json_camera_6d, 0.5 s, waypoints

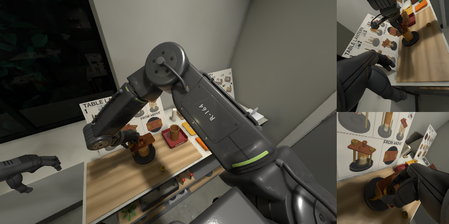R -176 150 528, 0 76 65, 55 -54 64, 14, tips 16 20 105, 13 56 105, 6 38 53, -9 36 47, -18 35 43. L -392 206 353, 0 77 64, -49 56 -67, 60, tips 13 -3 105, 20 -76 105, 5 -76 105, -9 -34 55, -18 -33 50. Base. Camera 591, 0 -77 -64
{"right": {"position": [-0.176, 0.150, 0.528], "rotation": [-0.835, -0.356, 0.419, 0.550, -0.539, 0.638], "gripper": 0.014, "thumb": [0.016, 0.020, 0.105], "index": [0.013, 0.056, 0.105], "middle": [0.006, 0.038, 0.053], "ring": [-0.009, 0.036, 0.047], "little": [-0.018, 0.035, 0.043]}, "left": {"position": [-0.392, 0.206, 0.353], "rotation": [0.872, 0.310, -0.379, -0.489, 0.559, -0.669], "gripper": 0.060, "thumb": [0.013, -0.003, 0.105], "index": [0.020, -0.076, 0.105], "middle": [0.005, -0.076, 0.105], "ring": [-0.009, -0.034, 0.055], "little": [-0.018, -0.033, 0.050]}, "base": [0.000, 0.000, 0.000]}

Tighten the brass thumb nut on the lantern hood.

{"right": {"position": [-0.175, 0.151, 0.527], "rotation": [-0.852, 0.331, -0.406, -0.524, -0.548, 0.652], "gripper": 0.019, "thumb": [0.014, 0.018, 0.105], "index": [0.013, 0.060, 0.105], "middle": [0.006, 0.038, 0.053], "ring": [-0.009, 0.036, 0.047], "little": [-0.018, 0.034, 0.043]}, "left": {"position": [-0.391, 0.206, 0.352], "rotation": [0.872, 0.311, -0.378, -0.489, 0.558, -0.670], "gripper": 0.061, "thumb": [0.013, -0.003, 0.105], "index": [0.020, -0.076, 0.105], "middle": [0.005, -0.076, 0.105], "ring": [-0.009, -0.034, 0.054], "little": [-0.018, -0.033, 0.050]}, "base": [0.000, 0.000, 0.000]}
